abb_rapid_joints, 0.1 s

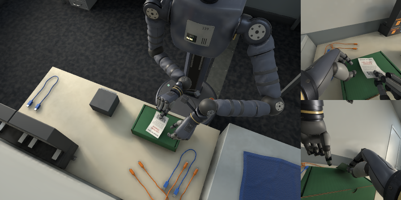R joints -3 5 -52 109 -90 -69 96, 469 -43 116, 87 -6 -49, 43 -40 81, 0, tips 16 41 124, 17 51 125, 6 45 63, -10 43 56, -22 42 51. L joints 42 37 -56 115 34 -63 76, 520 25 117, 0 -53 -85, -100 1 0, 11, tips 15 -28 124, 15 -65 126, 7 -44 74, -10 -40 66, -22 -39 59. Torso joints 699. Base. Camera 837 98 1082, -40 -21 -89, -40 91 -4
T_ROB_R: MoveAbsJ [-3.1,5.1,-52.2,109.4,-90.0,-68.5,96.2], vmax, fine, tool0;
T_ROB_R: g_MoveTo 0.0;
T_ROB_R: Set_thumb [15.7,40.5,123.8];
T_ROB_R: Set_index [16.6,50.6,125.4];
T_ROB_R: Set_middle [6.4,45.2,62.5];
T_ROB_R: Set_ring [-10.2,43.0,55.7];
T_ROB_R: Set_little [-21.7,41.7,51.1];
T_ROB_L: MoveAbsJ [41.9,36.9,-55.8,115.4,34.5,-62.6,75.6], vmax, fine, tool0;
T_ROB_L: g_MoveTo 10.9;
T_ROB_L: Set_thumb [15.0,-28.4,124.3];
T_ROB_L: Set_index [15.2,-64.8,125.6];
T_ROB_L: Set_middle [6.5,-43.9,73.8];
T_ROB_L: Set_ring [-10.0,-39.7,65.8];
T_ROB_L: Set_little [-21.8,-39.1,59.4];
Set_torso [699.3];
Set_base [0.0,0.0,0.0];

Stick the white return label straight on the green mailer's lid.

T_ROB_R: MoveAbsJ [-4.4,6.1,-53.0,106.8,-92.1,-69.2,100.3], vmax, fine, tool0;
T_ROB_R: Set_thumb [21.2,53.3,119.2];
T_ROB_R: Set_index [18.4,37.6,120.3];
T_ROB_R: Set_ring [-10.3,43.2,55.3];
T_ROB_R: Set_little [-21.2,41.2,51.5];
T_ROB_L: MoveAbsJ [41.6,35.8,-56.3,114.5,33.6,-62.3,75.8], vmax, fine, tool0;
T_ROB_L: g_MoveTo 10.8;
T_ROB_L: Set_thumb [14.9,-28.6,124.4];
T_ROB_L: Set_index [15.2,-65.2,125.5];
T_ROB_L: Set_middle [6.5,-43.9,73.3];
T_ROB_L: Set_ring [-10.1,-39.9,65.4];
T_ROB_L: Set_little [-21.3,-39.0,59.1];
Set_base [0.1,0.0,0.0];
